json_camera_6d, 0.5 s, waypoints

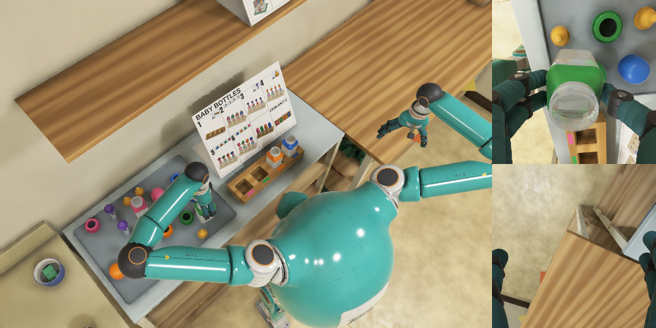R 536 -88 1407, -1 49 87, -95 -27 14, 126, tips 0 -75 146, 12 74 147, -12 74 147. L -147 145 1401, -1 50 87, -55 -73 41, 45, tips 0 31 145, 12 -30 146, -12 -31 147. Base. Camera 1453, 2 -49 -87
{"right": {"position": [0.536, -0.088, 1.407], "rotation": [-0.298, 0.831, -0.470, -0.954, -0.266, 0.135], "gripper": 0.126, "thumb": [0.000, -0.075, 0.146], "index": [0.012, 0.074, 0.147], "middle": [-0.012, 0.074, 0.147]}, "left": {"position": [-0.147, 0.145, 1.401], "rotation": [-0.838, 0.468, -0.280, -0.545, -0.729, 0.413], "gripper": 0.045, "thumb": [0.000, 0.031, 0.145], "index": [0.012, -0.030, 0.146], "middle": [-0.012, -0.031, 0.147]}, "base": [0.000, 0.000, 0.000]}

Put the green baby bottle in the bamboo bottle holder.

{"right": {"position": [0.536, -0.088, 1.407], "rotation": [-0.298, 0.831, -0.470, -0.954, -0.267, 0.134], "gripper": 0.126, "thumb": [0.000, -0.075, 0.146], "index": [0.012, 0.074, 0.147], "middle": [-0.012, 0.074, 0.147]}, "left": {"position": [-0.004, 0.021, 1.469], "rotation": [-0.763, 0.559, -0.324, -0.646, -0.663, 0.379], "gripper": 0.030, "thumb": [0.000, 0.016, 0.141], "index": [0.012, -0.018, 0.144], "middle": [-0.012, -0.018, 0.144]}, "base": [0.000, 0.000, 0.000]}
